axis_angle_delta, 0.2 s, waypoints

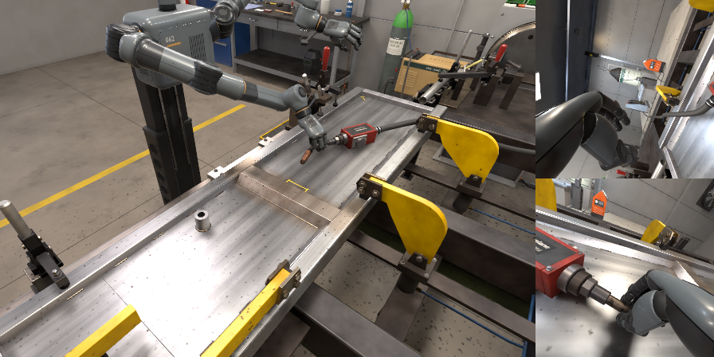R 615 210 115, 11 22 -97, 91 -41 1, 0, tips 17 40 123, 25 58 125, 6 52 123, -13 40 66. L 544 500 419, 40 61 -68, -90 14 -41, 38, tips 17 -20 124, 26 -74 125, 6 -74 124, -15 -75 121. Camera 1117 -732 787, -49 60 -63, 77 64 1

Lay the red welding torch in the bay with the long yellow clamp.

right position: 0.1 0.0 0.1; rotation: -0.01 -0.92 -0.38 0.1; thumb: 0.5 3.3 -1.8; index: -0.2 -2.1 -0.9; middle: 0.0 -1.3 -0.8; ring: 0.0 0.0 -0.3
left position: 0.0 -0.1 0.0; gripper: 3.8; thumb: 0.0 0.0 0.0; index: 0.0 0.0 0.0; middle: 0.0 0.0 0.0; ring: 0.0 0.0 0.0
